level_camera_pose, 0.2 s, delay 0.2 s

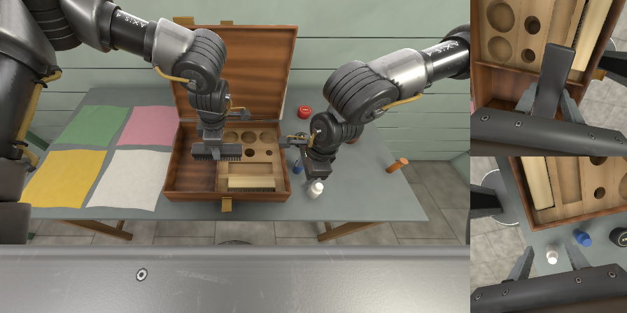R 201 478 245, -1 100 0, 1 0 100, 57. L -57 460 323, 0 100 0, -1 0 -100, 43. Base. Head 0 57. Camera 634, 0 84 54, 100 0 0
R550619311499600500501500600057 L486615331500600500499500400043 B500500500 E500500

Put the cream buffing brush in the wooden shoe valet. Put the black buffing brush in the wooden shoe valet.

R566621310500600500501500600061 L505617330500600500499500400033
